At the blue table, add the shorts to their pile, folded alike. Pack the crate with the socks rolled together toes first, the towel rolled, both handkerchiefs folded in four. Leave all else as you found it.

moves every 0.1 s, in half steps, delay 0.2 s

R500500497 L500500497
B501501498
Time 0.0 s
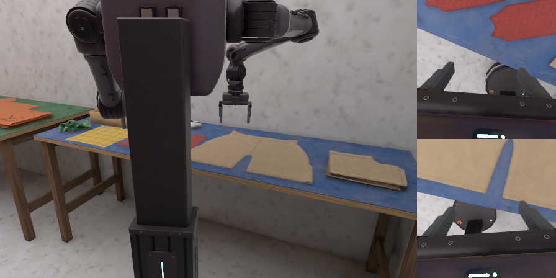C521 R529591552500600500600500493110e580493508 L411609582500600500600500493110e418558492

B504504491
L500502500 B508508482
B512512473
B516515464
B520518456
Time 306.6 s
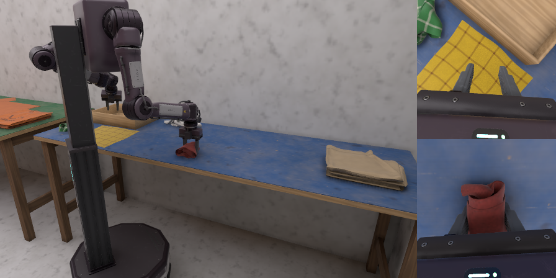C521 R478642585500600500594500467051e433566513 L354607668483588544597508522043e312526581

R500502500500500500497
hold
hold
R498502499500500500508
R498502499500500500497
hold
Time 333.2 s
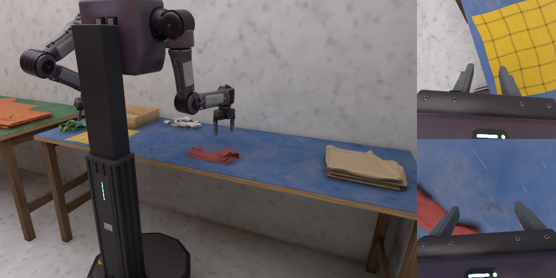C521 R520624613500600500582500557096e479565537 L333607614462588528571508570043e343526517

hold
R503496505503500497500
R507490516505498494500
R513482529508494491500
R517474540511492486500e537494502
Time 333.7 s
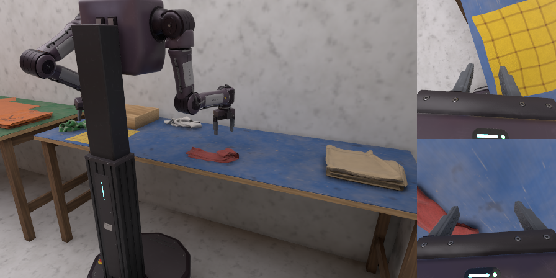C521 R521623614502600501582498557096e480565537 L333607614462588528571508570043e343526517

R516468547514492483500e550492499
R513464550517488483500e555488499
R508462550517486483500e561484498
R502464545516484484500e568478496
R495470535514484486500e573474496
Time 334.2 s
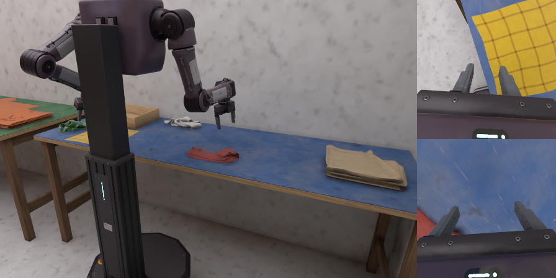C521 R525615626515598514575479563096e494562537 L333607614462588528571508570043e343526517

R491474524513488487500e574468491
R487474515512494489500e572464492
R484478507513500490500e570458490
R481486492512502492500e568454486
R479496478509504495500e565450484
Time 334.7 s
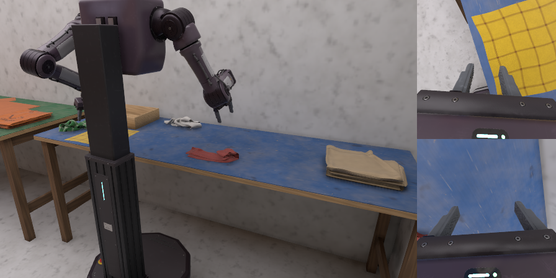C521 R523606634526592528564461566096e514553535 L333607614462588528571508570043e343526517

R479508462507508498500e561448480
R483518445503510503500e555446478
R486526429501512506500e553444474
R489532416499514507500e547442471
R494534404495518509500e540444471
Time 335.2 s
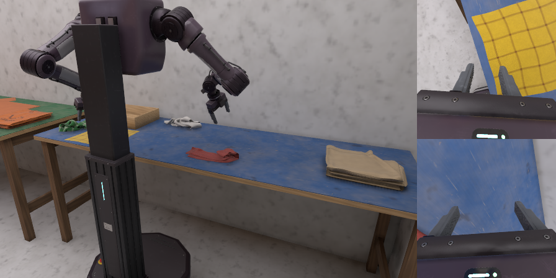C521 R518607624531589532567455559096e531538529 L333607614462588528571508570043e343526517

R497534399492520509500e533446473
R499532398491520508500e527452470
R500528399491520508500e521454471
R501522405491520508500e517458473
R499518416491520508500e513466477
